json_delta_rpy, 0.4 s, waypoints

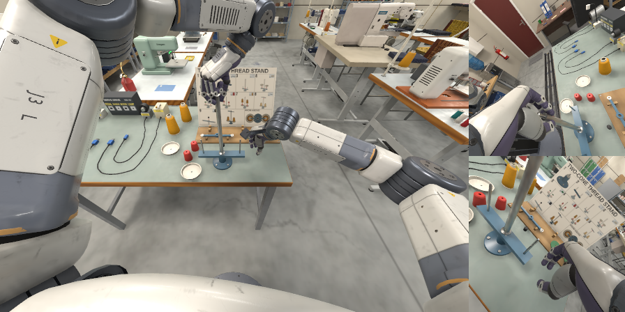R 587 -8 101, 0 0 -100, 90 43 0, 28, tips 15 25 124, 24 69 126, 6 68 125, -10 40 66, -21 39 60. L 578 137 313, 0 0 -100, 47 -88 0, 8, tips 15 -32 124, 24 -53 125, 6 -57 125, -10 -40 65, -22 -39 58. Camera 128 12 557, 66 10 -74, 15 -99 0

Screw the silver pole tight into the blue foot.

{"right": {"position": {"x": -0.3, "y": -0.3, "z": 0.1}, "thumb": {"thumb_x": -0.1, "thumb_y": -0.1, "thumb_z": 0.0}, "index": {"index_x": 0.0, "index_y": -0.1, "index_z": 0.0}, "middle": {"middle_x": 0.0, "middle_y": 0.2, "middle_z": 0.0}, "ring": {"ring_x": 0.0, "ring_y": 0.4, "ring_z": -0.2}, "little": {"little_x": 0.1, "little_y": 0.0, "little_z": -0.7}}, "left": {"position": {"x": -0.4, "y": -0.8, "z": -0.2}, "rotation": {"roll": 0.0, "pitch": 0.1, "yaw": -39.3}, "grip": 0.00, "thumb": {"thumb_x": 0.4, "thumb_y": -10.7, "thumb_z": -3.2}, "index": {"index_x": -1.1, "index_y": 5.9, "index_z": -2.0}, "middle": {"middle_x": -0.6, "middle_y": 7.0, "middle_z": -3.1}, "ring": {"ring_x": 0.0, "ring_y": 0.0, "ring_z": -4.2}, "little": {"little_x": 0.6, "little_y": 0.0, "little_z": -3.7}}}
